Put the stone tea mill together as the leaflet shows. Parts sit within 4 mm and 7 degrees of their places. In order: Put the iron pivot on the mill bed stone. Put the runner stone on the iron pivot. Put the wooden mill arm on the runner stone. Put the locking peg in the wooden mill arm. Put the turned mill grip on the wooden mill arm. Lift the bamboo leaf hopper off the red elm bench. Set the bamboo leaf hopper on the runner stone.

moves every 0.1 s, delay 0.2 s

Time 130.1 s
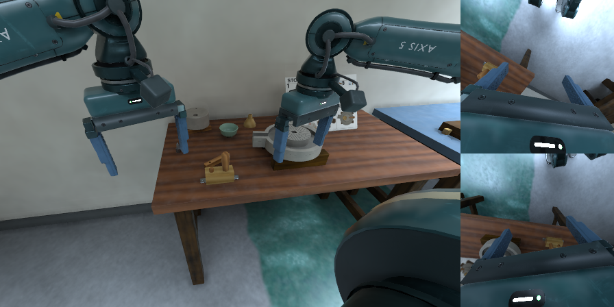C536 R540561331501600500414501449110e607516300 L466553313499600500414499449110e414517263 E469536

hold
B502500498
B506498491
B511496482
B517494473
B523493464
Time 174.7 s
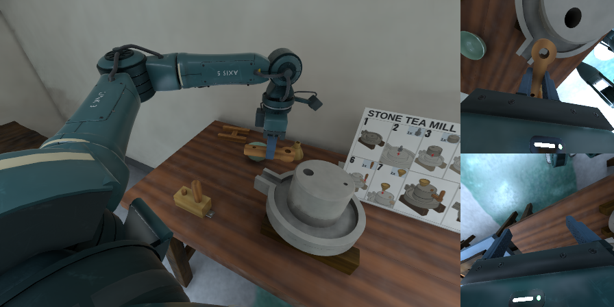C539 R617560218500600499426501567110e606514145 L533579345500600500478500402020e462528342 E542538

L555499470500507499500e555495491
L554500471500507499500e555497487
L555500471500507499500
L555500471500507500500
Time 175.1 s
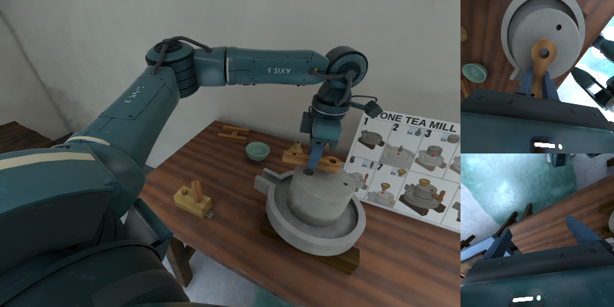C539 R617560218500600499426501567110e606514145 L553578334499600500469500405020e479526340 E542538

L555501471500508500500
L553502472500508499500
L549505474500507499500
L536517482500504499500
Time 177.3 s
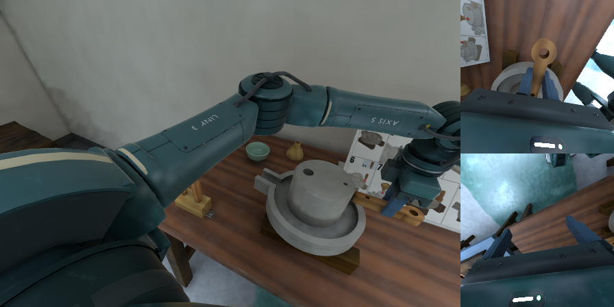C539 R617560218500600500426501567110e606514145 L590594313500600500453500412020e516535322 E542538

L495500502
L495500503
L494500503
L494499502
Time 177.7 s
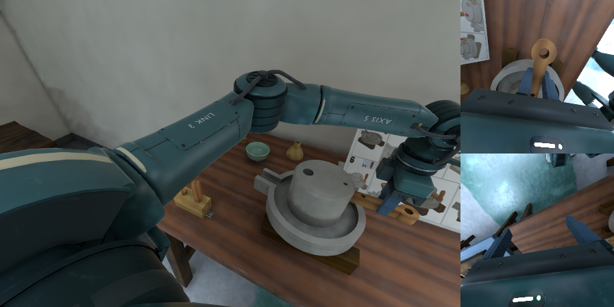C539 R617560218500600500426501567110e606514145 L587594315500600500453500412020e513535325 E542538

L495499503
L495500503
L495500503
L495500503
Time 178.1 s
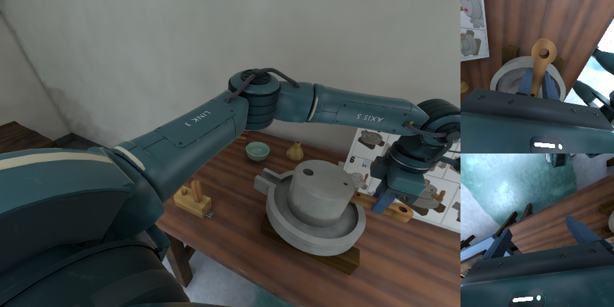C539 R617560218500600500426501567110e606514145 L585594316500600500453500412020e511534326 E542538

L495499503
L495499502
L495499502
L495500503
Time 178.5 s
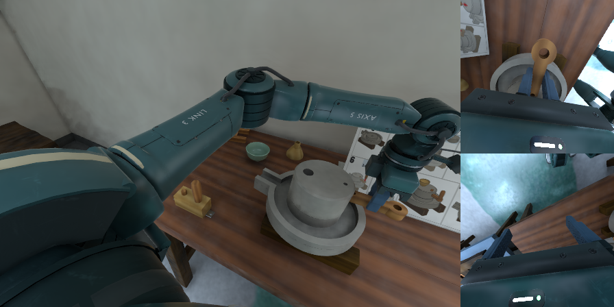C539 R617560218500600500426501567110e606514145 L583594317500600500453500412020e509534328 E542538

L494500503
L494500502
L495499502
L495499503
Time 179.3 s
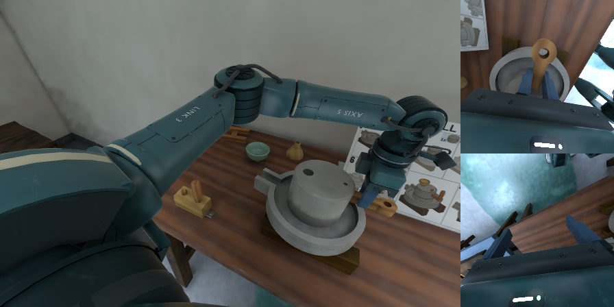C539 R617560218500600500426501567110e606514145 L579594319500600500453500412020e505534331 E542538

hold
hold
L500500499500500500520
hold
hold
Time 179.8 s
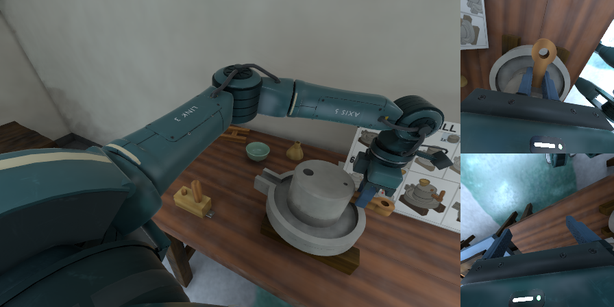C539 R617560218500600500426501567110e606514145 L578594319500600500453500412020e504534331 E542538

hold
hold
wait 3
L500488500
L499476501500499500503
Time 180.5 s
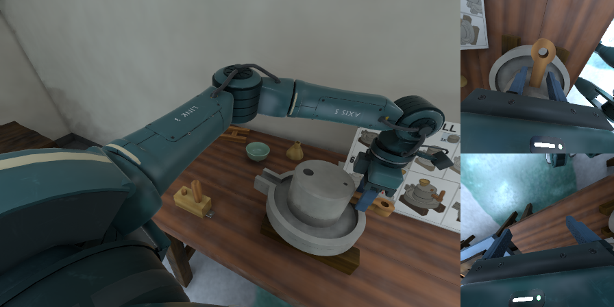C539 R617560218500600500426501567110e606514145 L578594319500600500453500412040e505534331 E542538

L494466502
L485466504e485479505
L469476508500498500500
L453489513500496500500
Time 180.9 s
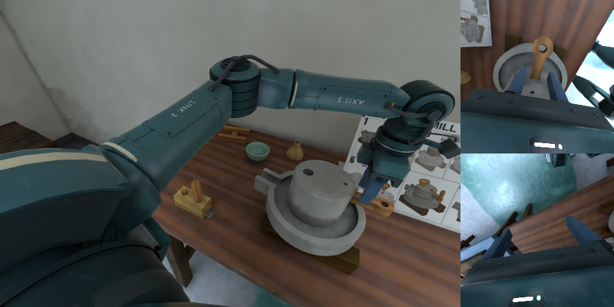C539 R617560218500600500426501567110e606514145 L577584320500600500453500411043e501528332 E542538

L444498515500496500500
L441499516500496500500
L440501515500496501500
L440503516499495501500
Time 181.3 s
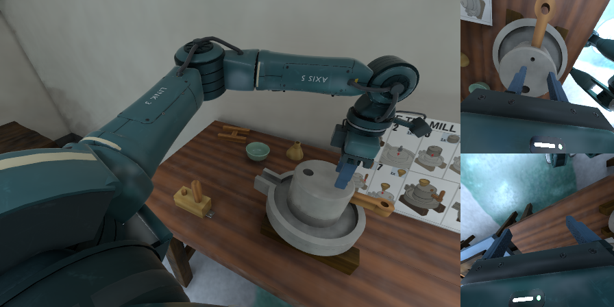C539 R617560218500600500426501567110e606515145 L560579324501600501457501410043e486525338 E542538

L439506516499495501500
L440508516500496500500
L440510516500496500500
L440511516500495501500e438509488
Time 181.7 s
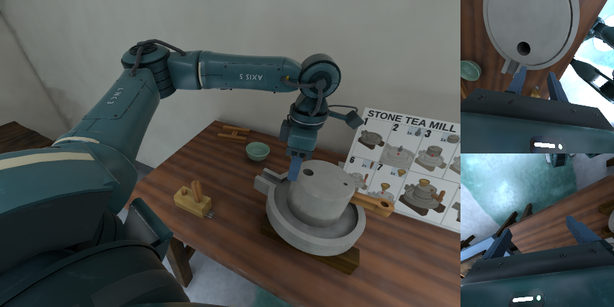C539 R617560218500600500426500567110e606515145 L532581331501600500464500407043e455529342 E542538

L441513516500495501500
L442515515500496501500
L442517516500496501500
L442517516500496500500
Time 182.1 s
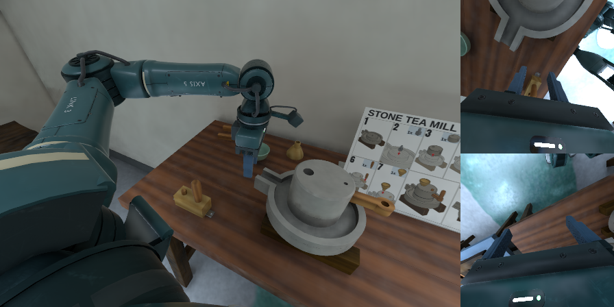C539 R617560218500600500426500567110e606514145 L511584337501600501469501405043e436532338 E542538

L442516516500495500500
L442517515500495501500
L445519515500496501500
L451522514500496500500
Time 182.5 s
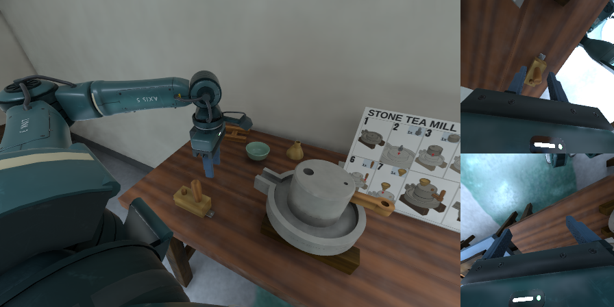C539 R617560218500600500426500567110e606514145 L487591344501600500475501403043e413540325 E542538

L466531510
L480541505
L493540502
L498532501
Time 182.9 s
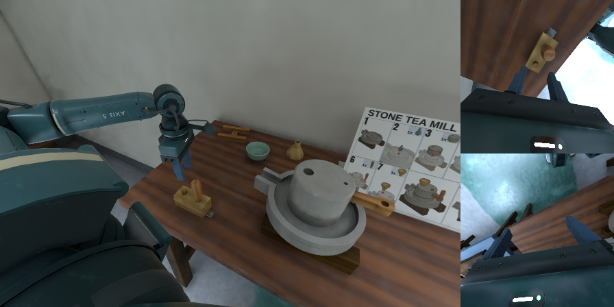C539 R617560218500600500426501567110e606514145 L466603349501600500481500402043e401544312 E542538

L500518500
L500508500
hold
hold
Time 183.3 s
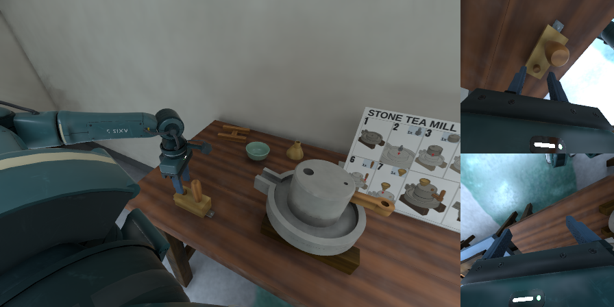C539 R617560218500600500426501567110e606514145 L465615350500600500480500402043e401543313 E542538

hold
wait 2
L499508500500499501500
L497516501
L497519501
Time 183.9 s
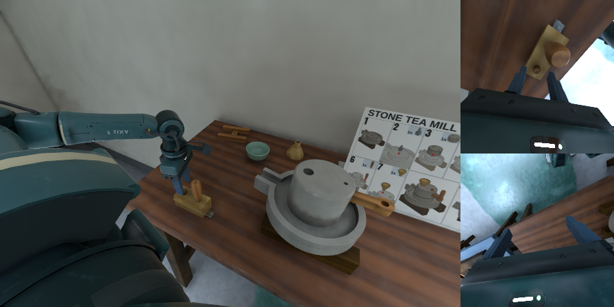C539 R617560218500600500426501567110e606514145 L465615350500600500480500402043e401543313 E542538

L498515501
L499509500
hold
hold
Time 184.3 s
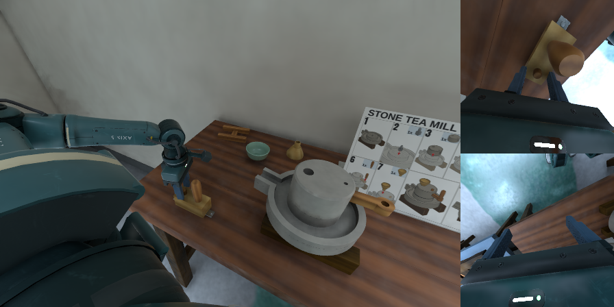C539 R617560218500600500426501567110e606514145 L464622350499600500481500402043e402543314 E542538

L500499500500500500465
hold
hold
hold
hold
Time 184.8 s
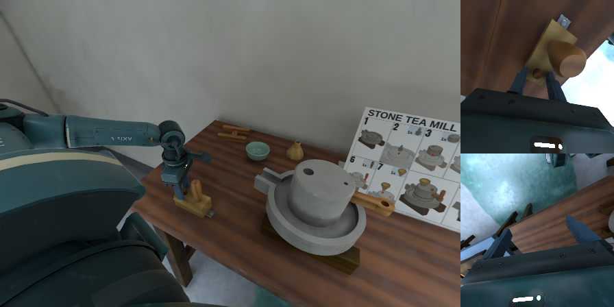C539 R617560218500600500426501567110e606514145 L464622350499600500481500402029e402543314 E542538

hold
hold
hold
L501488500
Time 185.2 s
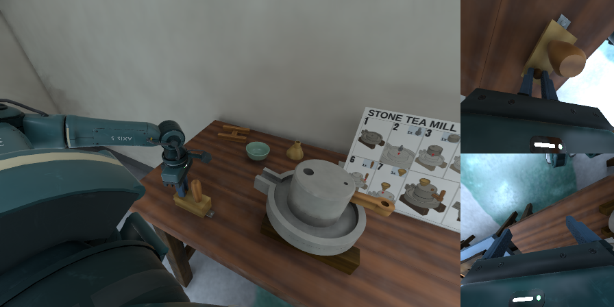C539 R617560218500600500426501567110e606514145 L464622350499600500481500402016e402543314 E542538

L501474500500501500500
L500457500500504500500e494504490
L501446500500507500500e494505492
L505440499500515500500e500503499
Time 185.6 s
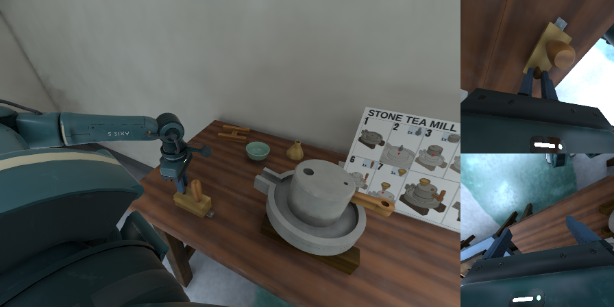C539 R617560218500600500426501567110e606514145 L464612350500600500479500402016e400543312 E542538

L510441497500523500500
L524452494500526501500
L539464490499527501500
L552475487499527501500
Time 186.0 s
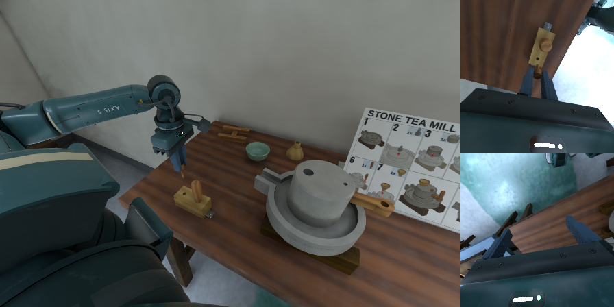C539 R617560218500600500426501567110e606514145 L469590349500600501453501412016e402544314 E542538

L558480486500527500500
L561483485500527499500
L562483485500527499500
L562483484500526499500e555478528
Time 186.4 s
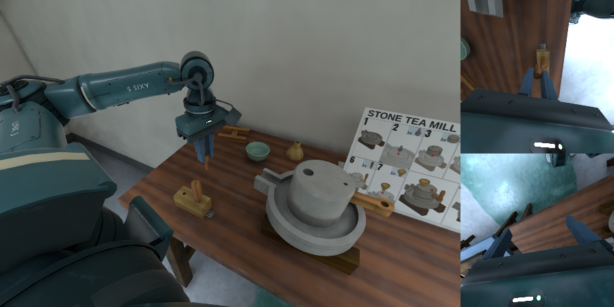C539 R617560218500600499426501567110e606514145 L488581344499600501426500432016e414539326 E542538

L562483484500526500500
L561483485500526500500
L560484486500526499500
L562484485500527499500
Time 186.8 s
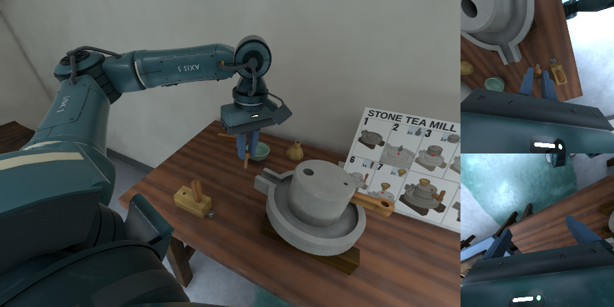C539 R617560218500600499426501567110e606514145 L517573337499600500405499469016e443528340 E542538

L561487485501526499500
L562488485501526499500e563487496
L562491486500526499500e561489491
L560497486500525499500
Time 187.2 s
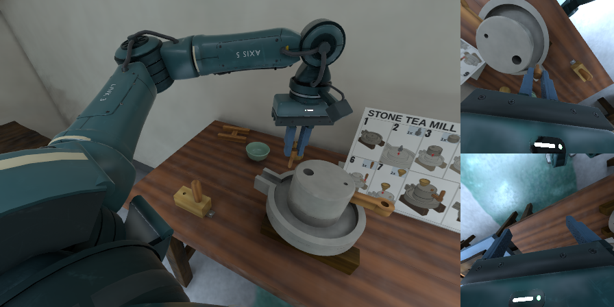C539 R617560218501600499426501567110e606514145 L543567330500600500400500507016e470523341 E542538

L556505487501524499500
L543511490501519499500
L528513494501512499500
L513511498500506499500
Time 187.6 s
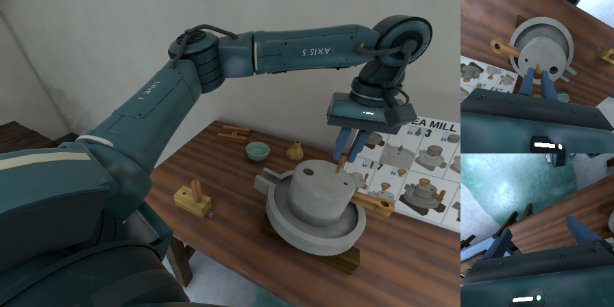C539 R617560218500600499426501567110e605514145 L565568325500600500408500540016e492523335 E542538

L504506501
hold
L500501501
hold
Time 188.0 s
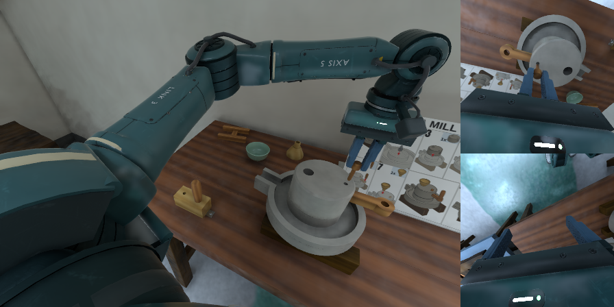C539 R617560218500600500426501567110e606514145 L569571324501600500411501545016e495524334 E542538

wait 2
L500501500
L500503500500500501500
L500505500
L500506501500500501500
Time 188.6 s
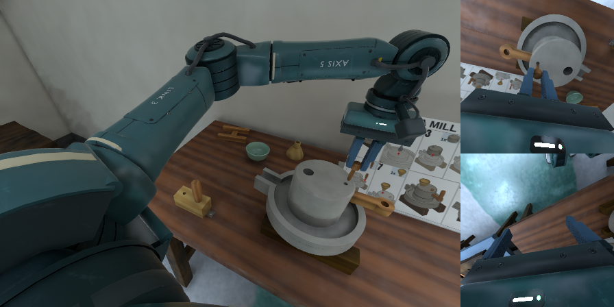C539 R617560218500600500426501567110e606514145 L569571324501600500410501545016e495525334 E542538

L500506501
L500506500
L500506500
L499506500
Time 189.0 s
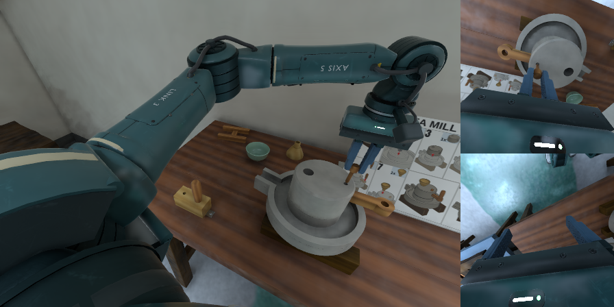C539 R617560218500600500426501567110e606514145 L569573325499600500410499545016e495525334 E542538

L499505500
L500505500
L500506500
L500506500
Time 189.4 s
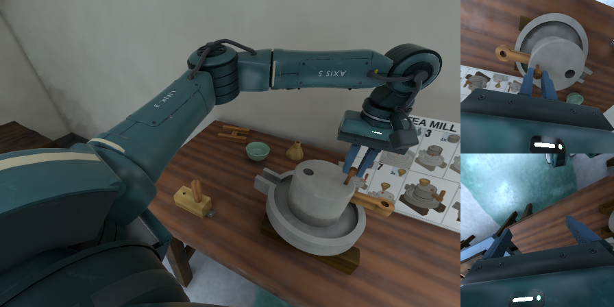C539 R617560218500600500426501567110e606514145 L569576324500600500410499545016e495527335 E542538

L500506500
L500506500
L500506500
L500506500
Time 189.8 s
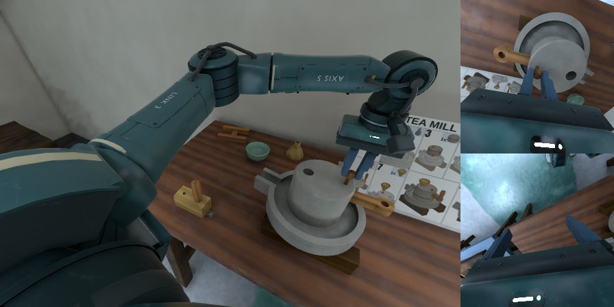C539 R617560218500600500426501567110e606514145 L569578325499600500410499545016e495528335 E542538

L500506500
L500505500
L500505500
L500506500
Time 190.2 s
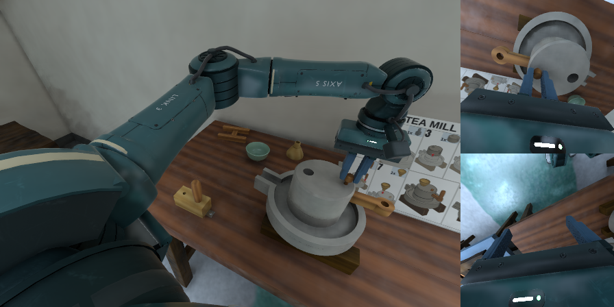C539 R617560218500600500426501567110e606514145 L569581325499600500410499545016e495529335 E542538

L500507500
L500506500
L500504500
hold
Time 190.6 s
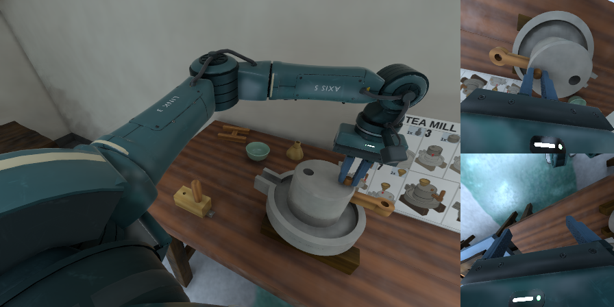C539 R617560218500600500426501567110e606514145 L569583325499600500410499544016e495530335 E542538

hold
L500501500500500500520
hold
hold
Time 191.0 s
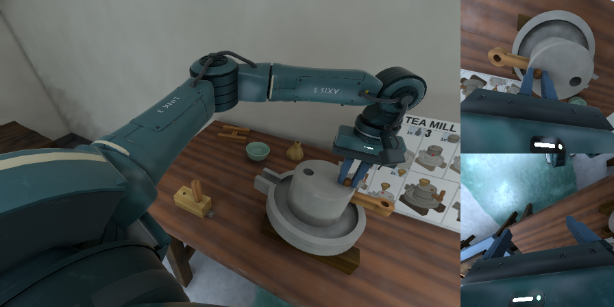C539 R617560218500600500426501567110e606514145 L569584325500600500410500544016e495531336 E542538

hold
hold
hold
L500500500
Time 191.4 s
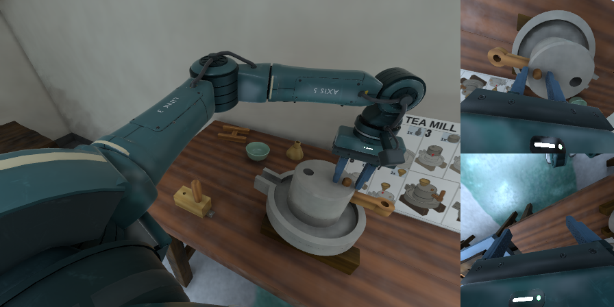C539 R617560218500600500426501567110e606514145 L569584325500600500410500544036e495531336 E542538

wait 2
L498488500
L494477501500500500520
L480477504500498500500
L463486508499497501500
L447495512499496500500
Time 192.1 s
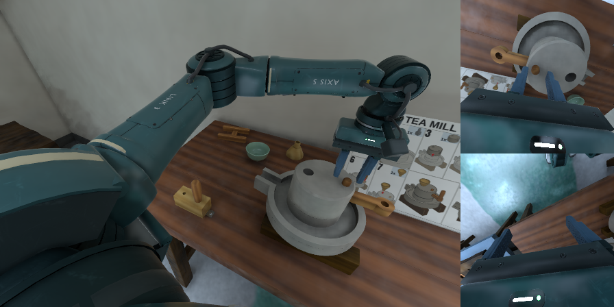C539 R617560218500600500426501567110e606514145 L567578325500600500410500544041e494529336 E542538

L439502513500495500500e440501514
L436507512500495500500e435504510
L437510512500495501500e437505504
L436514513499495501500
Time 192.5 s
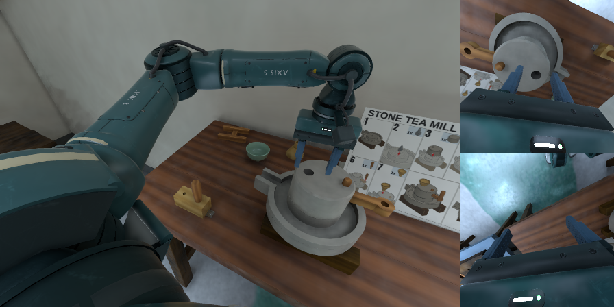C539 R617560218500600500426501567110e606514145 L542578330500600500407500538056e468528342 E542538

L437516513499495501500
L439519513500495500500
L439521512500495500500
L440522512500495501500
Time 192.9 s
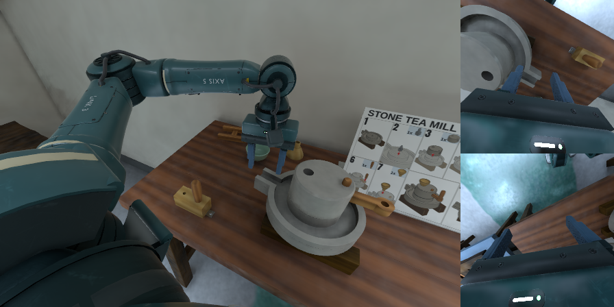C539 R617560218500600500426500567110e606514145 L519583335500600500405500532056e448532341 E542538

L440522512500495501500
L441523512500495501500
L445523511500495500500
L455521510500496500500
